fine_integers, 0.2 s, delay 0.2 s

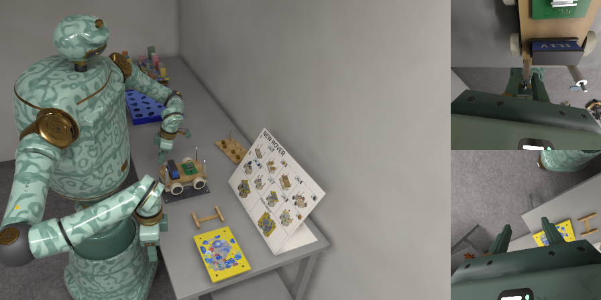R 377 -366 223, 1 0 -100, -26 97 0, 62. L 253 121 143, -26 -7 -96, 27 -96 0, 25. Base. Camera 605 -930 1008, -6 80 -59, 99 12 6
37699,-36586,22277,-4059,31061,18,6217,25299,12059,14321,30534,4146,-4169,2500,0,0,0

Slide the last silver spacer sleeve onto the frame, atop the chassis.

37716,-36586,22274,-4058,31064,18,6217,25498,12387,17937,30507,4412,-4174,2500,8,4,0
